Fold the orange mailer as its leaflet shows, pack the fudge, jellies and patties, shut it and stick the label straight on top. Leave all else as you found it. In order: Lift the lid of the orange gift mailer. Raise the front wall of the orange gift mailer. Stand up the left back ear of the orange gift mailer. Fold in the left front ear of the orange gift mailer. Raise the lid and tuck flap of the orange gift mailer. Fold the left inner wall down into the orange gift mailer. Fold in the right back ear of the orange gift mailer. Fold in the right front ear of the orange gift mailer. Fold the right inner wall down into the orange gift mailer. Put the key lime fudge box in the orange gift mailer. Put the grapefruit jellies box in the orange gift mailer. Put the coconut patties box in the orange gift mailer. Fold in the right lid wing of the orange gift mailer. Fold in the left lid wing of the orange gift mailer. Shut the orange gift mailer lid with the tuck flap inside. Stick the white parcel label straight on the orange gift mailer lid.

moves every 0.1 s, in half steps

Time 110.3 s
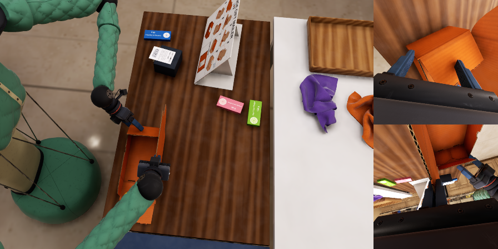C566 R477817356503571571401494510002e388773226 L449849402551583477567445449086e409801539

L494510489518528510500
L496512490521526516500
L496514490521522521500
L497516492523518523500
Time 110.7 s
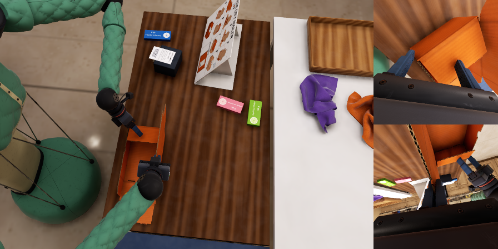C566 R477817356503571571401494510002e388773226 L449852400537591481560461431086e416796535

L499520496523512526495
L499524499521506527500
L497528503520500526470
L491534508508502514500
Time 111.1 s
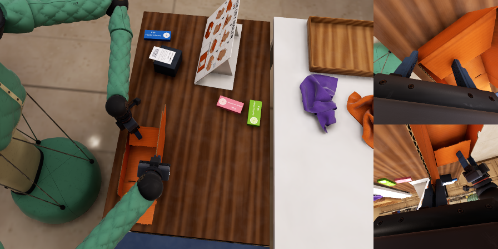C566 R477817356504571571401495510003e388773226 L448856400518598495561484423062e423794527

L491536514499506501491
L499532518497514492500
L513514518503524483493
L521504513507530482500
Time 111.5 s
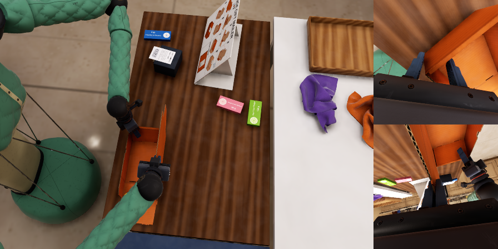C566 R477817356504570571401495511003e387773226 L448862402521597494552483416047e421794530

L520502506510532482493
L521500501510532482500
L520500500511532483495
L525500500513532484500
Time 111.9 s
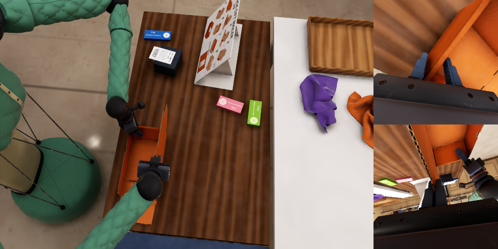C566 R477817356505570571401495511003e387773226 L452862403532595495528485405035e423791530

L531500500513532487495
L534500500513532487500
L535500499514532486496
L534500500514532486500
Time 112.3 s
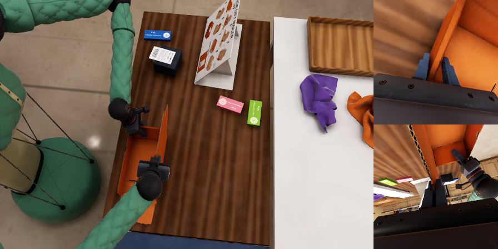C566 R477817356505570571401495512003e387773226 L459863402539592495503493400026e427787528

L533500499513530487500
L520500500509520492500
hold
hold
